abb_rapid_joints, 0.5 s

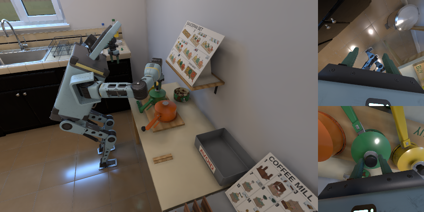R joints 125 30 -81 87 -89 100 -149, 570 -158 907, 0 0 -100, -44 90 0, 43. L joints 126 99 -71 136 106 -106 -100, 300 424 935, -1 0 -100, 66 -75 -1, 70. Torso joints 312. Base. Camera 230 -1246 1602, 24 75 -62, 95 -31 -1
T_ROB_R: MoveAbsJ [125.3,30.5,-80.9,87.4,-88.8,100.2,-148.7], vmax, fine, tool0;
T_ROB_R: g_MoveTo 42.6;
T_ROB_L: MoveAbsJ [126.1,99.1,-70.8,135.8,106.0,-106.0,-99.7], vmax, fine, tool0;
T_ROB_L: g_MoveTo 70.3;
Set_torso [311.6];
Set_base [0.0,0.0,0.0];

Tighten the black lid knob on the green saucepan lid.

T_ROB_R: MoveAbsJ [125.4,30.4,-81.0,87.4,-88.8,100.3,-159.2], vmax, fine, tool0;
T_ROB_R: g_MoveTo 0.3;
Set_base [-0.1,0.0,0.0];
